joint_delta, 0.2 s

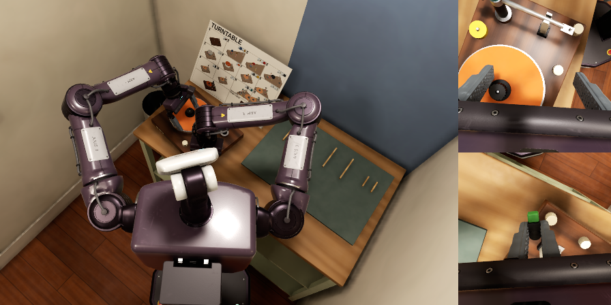R joints 112 14 -108 112 -70 15 13, 383 -6 147, 0 0 -100, 11 99 0, 15. L joints 112 24 -123 78 -56 46 34, 543 76 172, -20 -37 -91, -89 46 0, 110. Torso joints 753. Base. Camera -202 -37 1293, 47 -4 -88, 3 -100 6

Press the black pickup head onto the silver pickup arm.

R501406524434496526549492 L487454488439506545466500 B500500500
